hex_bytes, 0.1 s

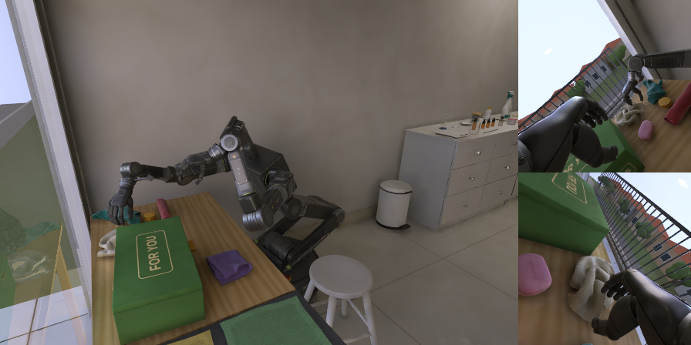R -585 652 1180, -1 100 -6, -19 -6 -98, 47, tips 15 16 124, 21 78 126, 4 78 125, -13 79 122, -28 81 109. L -280 447 1130, -37 93 -5, 92 37 11, 48, tips 15 -15 124, 21 -78 125, 4 -78 125, -12 -79 121, -28 -81 109. Base. Camera 1419, -1 35 94, 100 1 0

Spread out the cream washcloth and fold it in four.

8018068388008008008268008008008008008008008008008008008008008008008008008008008008007F8800800800800800800800800800800800800800800800800800800
